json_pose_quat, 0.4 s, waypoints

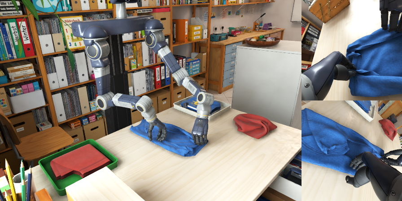R 390 -100 31, -4 -24 -97, 19 95 -24, 32, tips 15 23 124, 21 70 125, 4 70 126, -13 71 122, -27 73 109. L 580 34 28, -6 16 -98, -35 92 18, 0, tips 15 -39 125, 22 -52 126, 3 -50 125, -13 -47 121, -28 -49 109. Base. Camera 1214 -837 717, -69 61 -38, 67 74 -5
{"right": {"position": [0.390, -0.100, 0.031], "rotation": [0.010, -0.097, -0.988, 0.120], "gripper": 0.032, "thumb": [0.015, 0.023, 0.124], "index": [0.021, 0.070, 0.125], "middle": [0.004, 0.070, 0.126], "ring": [-0.013, 0.071, 0.122], "little": [-0.027, 0.073, 0.109]}, "left": {"position": [0.580, 0.034, 0.028], "rotation": [0.015, 0.179, -0.980, -0.087], "gripper": 0.000, "thumb": [0.015, -0.039, 0.125], "index": [0.022, -0.052, 0.126], "middle": [0.003, -0.050, 0.125], "ring": [-0.013, -0.047, 0.121], "little": [-0.028, -0.049, 0.109]}, "base": [0.000, 0.000, 0.000]}

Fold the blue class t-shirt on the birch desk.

{"right": {"position": [0.394, -0.068, 0.031], "rotation": [0.012, -0.103, -0.987, 0.120], "thumb": [0.015, 0.022, 0.124], "index": [0.022, 0.070, 0.126], "middle": [0.004, 0.071, 0.125], "ring": [-0.012, 0.071, 0.122], "little": [-0.028, 0.073, 0.109]}, "left": {"thumb": [0.020, -0.076, 0.107], "index": [0.019, -0.030, 0.116], "middle": [0.005, -0.041, 0.120], "ring": [-0.012, -0.047, 0.121]}}
